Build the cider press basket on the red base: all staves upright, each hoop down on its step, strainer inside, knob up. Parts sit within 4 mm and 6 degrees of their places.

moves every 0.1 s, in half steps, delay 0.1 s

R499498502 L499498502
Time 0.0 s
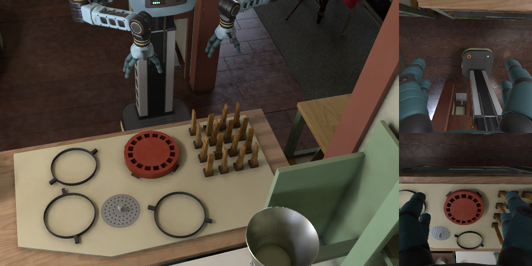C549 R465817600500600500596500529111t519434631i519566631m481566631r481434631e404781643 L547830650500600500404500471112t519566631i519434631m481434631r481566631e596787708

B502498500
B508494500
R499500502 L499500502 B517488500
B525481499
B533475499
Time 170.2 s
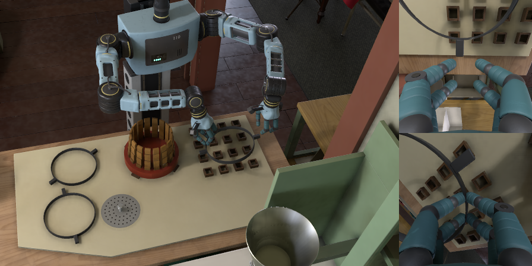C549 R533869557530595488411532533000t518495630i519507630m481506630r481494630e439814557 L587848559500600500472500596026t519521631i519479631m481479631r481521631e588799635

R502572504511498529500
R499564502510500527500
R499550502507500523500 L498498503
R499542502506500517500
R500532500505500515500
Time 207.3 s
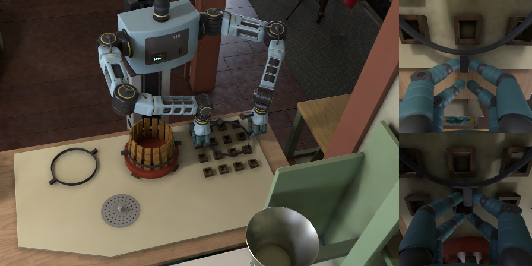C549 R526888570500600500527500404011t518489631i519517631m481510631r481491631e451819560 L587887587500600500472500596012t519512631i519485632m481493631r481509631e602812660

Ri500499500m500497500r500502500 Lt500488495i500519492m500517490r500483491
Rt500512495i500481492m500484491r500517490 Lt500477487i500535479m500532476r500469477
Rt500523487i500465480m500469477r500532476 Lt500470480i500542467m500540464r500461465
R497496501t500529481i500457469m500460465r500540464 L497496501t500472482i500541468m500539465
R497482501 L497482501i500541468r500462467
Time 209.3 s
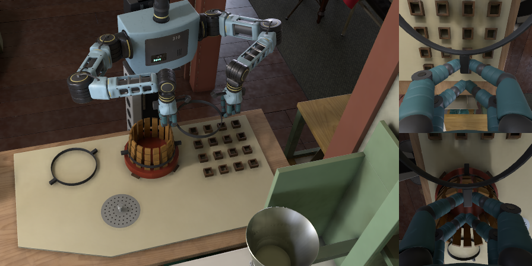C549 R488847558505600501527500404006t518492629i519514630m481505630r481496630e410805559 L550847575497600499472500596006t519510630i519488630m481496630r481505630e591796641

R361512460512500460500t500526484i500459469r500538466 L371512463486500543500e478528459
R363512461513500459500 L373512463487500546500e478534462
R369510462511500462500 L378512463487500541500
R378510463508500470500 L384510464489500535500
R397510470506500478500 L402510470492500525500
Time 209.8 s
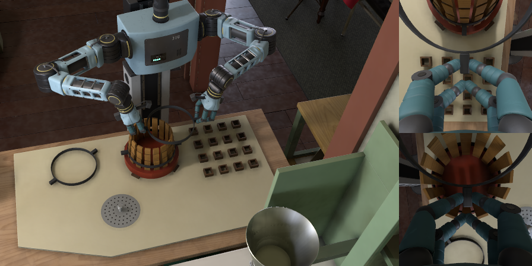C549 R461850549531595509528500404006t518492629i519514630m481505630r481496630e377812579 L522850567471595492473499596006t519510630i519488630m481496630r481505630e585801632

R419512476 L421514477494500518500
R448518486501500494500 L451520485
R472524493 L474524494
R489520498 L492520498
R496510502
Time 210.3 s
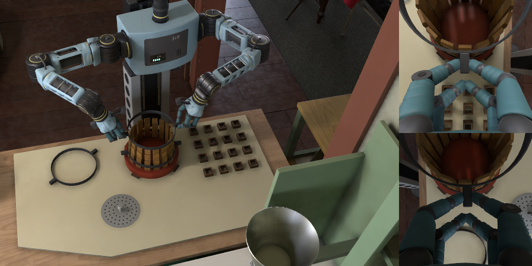C549 R445853544541591512527500404006t518492629i519514630m481505630r481496630e369813591 L506853562460591489473499596006t519510630i519488630m481496630r481505630e579805625

hold
L502500504
Lt500474484i500542467
hold
R502500504 L504500505497500501500
R505502508498500499500 L508504507
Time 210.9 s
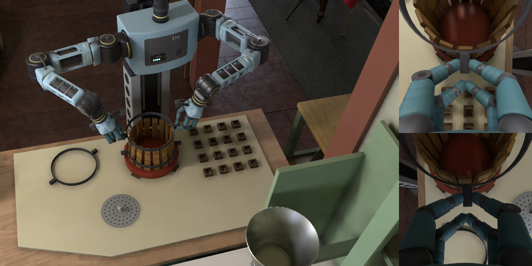C549 R445855544540591511527500404006t518492629i519514630m481505630r481496630e369813592 L506854561460591489473500596006t519510630i519488630m481496630r481505630e579806625

R507512509 L507514509496500502500
R505524508 L507528509
R501534505498500499500 L504536505
R501536503i500458468 L502538504
R499530502 L501530503
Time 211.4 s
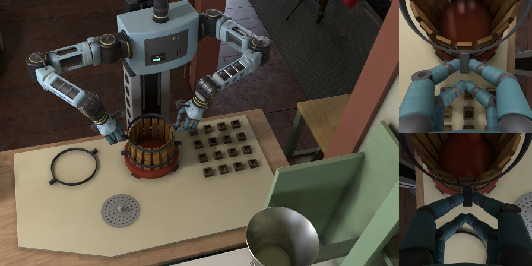C549 R446858545540591511527499404006t518492629i519514630m481505630r481496630e368813592 L507858562460591487473501596006t519510630i519488630m481496630r481505630e581807626

hold
R500506504 L502506504
hold
hold
hold
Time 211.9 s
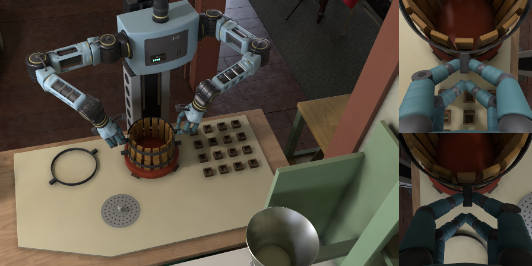C549 R446862545540591510527499404006t518492629i519514630m481505630r481496630e368813593 L507862562460591487473501596006t519510630i519488630m481496630r481505630e581809626

hold
R499502502 L501502503
R499506502 L501506503
R499510502 L502510504
R501510503 L502512504
R501510503 L502512504
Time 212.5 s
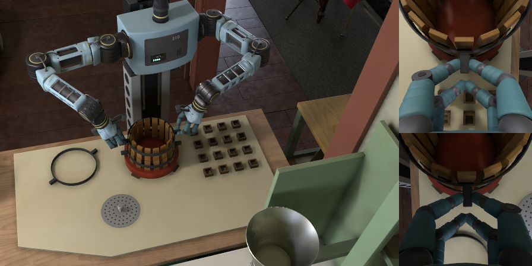C549 R445864545540591510527499404006t518492629i519514630m481505630r481496630e368813593 L507863562460591487473501596006t519510630i519488630m481496630r481505630e581810626

R501510503 L502512504
R499512502 L502512504
R499512502 L501512503
R499512502 L501512503
R500510504 L502512504
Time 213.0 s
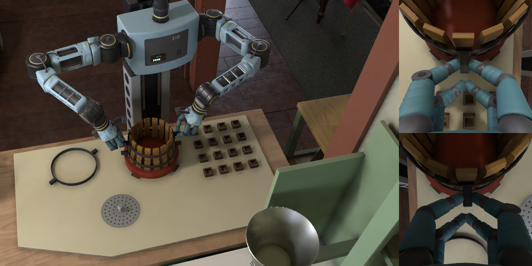C549 R445866545540591510527499404006t518492629i519514630m481505630r481496630e368813593 L507866562460591488473501596006t519510630i519488630m481496630r481505630e581811626

R500510504 L502510504e500500500
R500510504 L502510504
R499512502 L502510504
R499512502 L503512502
R499512502 L503512502
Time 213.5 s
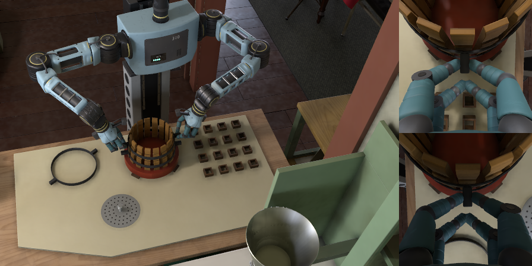C549 R445869545540591510527499404006t518492629i519514630m481505630r481496630e368814593 L507869562460591488473501596006t519510630i519488630m481496630r481505630e581812626

R501510503 L503512502i500542465
R501510503 L502512504
R499510502 L502510504
L502508504
hold
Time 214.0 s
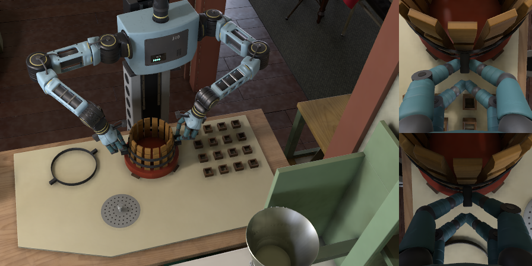C549 R445872545540591510527499404006t518492629i519514630m481505630r481496630e368814593 L507872562459591488473501596006t519510630i519488630m481496630r481505630e581813625

hold
hold
R501498503500500500500 L501498503500500500500
hold
Ri499458467
hold
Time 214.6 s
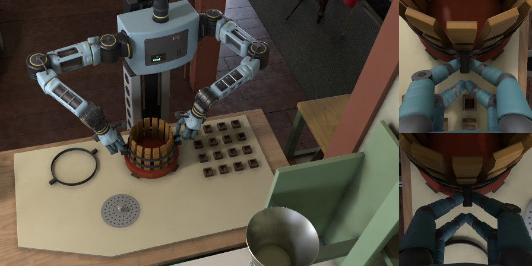C549 R445872545540591510527499404006t518492629i519514630m481505630r481496630e368814592 L507872562460591488473501596006t519510630i519488630m481496630r481505630e580813625

R501498503500500500500
hold
Rm500463467r500537466 Lm500538465r500463467
Lm500537465r500464467
Rt501519490i500467479m500473479r500528478 Lt500481490i500533478m500528478r500473479
Rt500506498i500489496m500493496r500507496 Lt500494498i500511496m500507496r500493496
R500498504501500498500t500499500i500501500m500505500r500495500 L502498504t500501500i500499500m500495500r500504500
Rt500497500i500503500m500507500r500492500 Lt500503500i500497500m500492501r500507500
Rt500495499i500505499m500510500r500490500 Lt500505500i500495500m500490501r500510501
R501500503t500489500i500510500m500514501r500485501 Lt500511500i500490500m500484501r500514501
Rt500490501 Lt500509501
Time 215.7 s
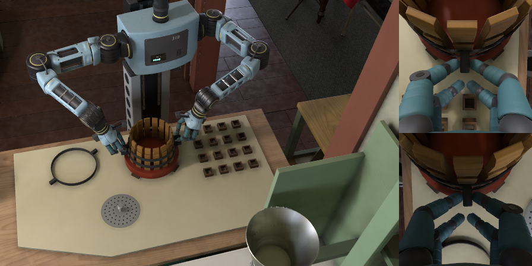C549 R445872545540591510527499404013t518488630i519517631m481511630r481489630e368814593 L507872562460591488473501596013t518514630i519484631m481489630r481511630e580813625

Rt500494502i500503501 Lt500504500i500497500m500492500
R501492503t500498501i500498500 L501494503m500497500
R501470503r500499500 L501472503t500499500
R501442503 L501442503
R501406503m500500501 L501404503
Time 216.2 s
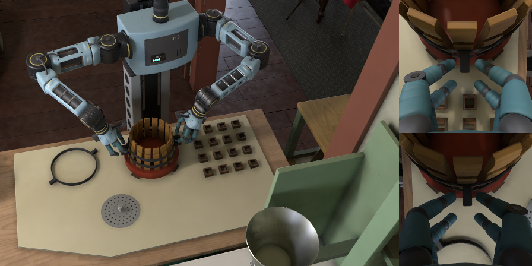C549 R445871545541591510527499404027t518479631i519522631m481522631r481478631e368814593 L507871562460591488473501596026t519521630i519479631m481478631r481522631e581813625

R501382503m500499500r500501500 L501380503r500499500
R501380503 L501380503m500501500
R501396503 L501398503
R502434504m500499500 L501434503
R502466504
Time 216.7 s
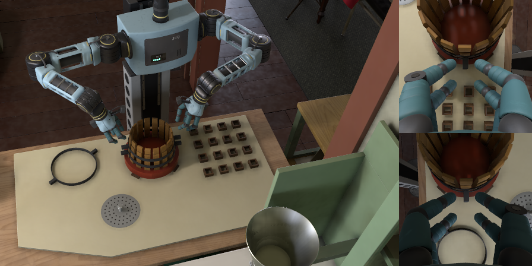C549 R445850545541591510527499404026t518479631i519522631m481522631r481478631e369812592 L507850562460591487473501596026t518521631i519479631m481478631r481522631e580804626

hold
R501496503
hold
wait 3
R505498503 L504500505
hold
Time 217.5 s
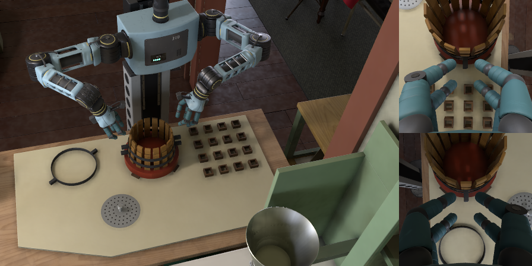C549 R445846545541591510527499404026t518479631i519522631m481521631r481478631e369812591 L507846562460591488473501596026t518521631i519479631m481479631r481521631e580803626

L504500505
hold
hold
hold
B500498500
B498493502
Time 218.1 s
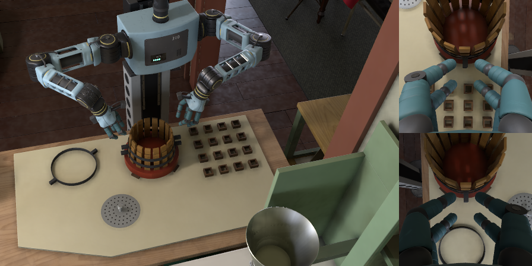C549 R446846545541591510527499404026t518479631i519522631m481521631r481478631e369812591 L507846562459591488473501596026t518521631i519479631m481479631r481521631e580803627

B496484505
R496500502 B493475507
L494498503498500499500 B491466509
B489458511
B487452514
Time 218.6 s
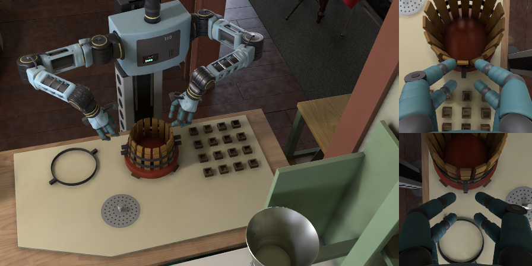C549 R437846542540591511529499404026t518479631i519522631m481521631r481478631e361812587 L498846561460590486471501596026t518521631i519479631m481479631r481521631e572803627

L498500499 B486446515
B485442516
B485439517
B484438518
B484437518
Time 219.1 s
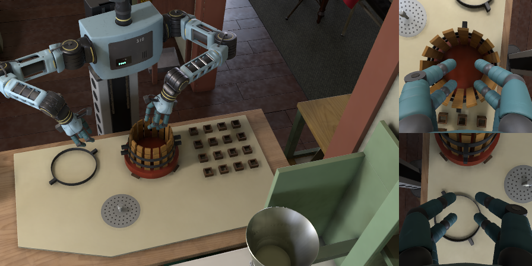C549 R414846533540591514535499406026t518479631i519522631m481521631r481478631e337812575 L475846556461591484465502594026t518521631i519479631m481479631r481521631e545803626

B484438517
B485440517
B486444516
B487450514
B488456512
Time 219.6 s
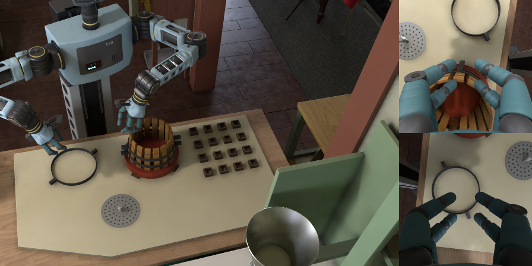C549 R391846523539591516540499408026t518479631i519522631m481521631r481478631e312812559 L450846549462591481459502591026t518521631i519479631m481479631r481521631e516803623

B490463510
B493471508
B495480506
B497489503
hold
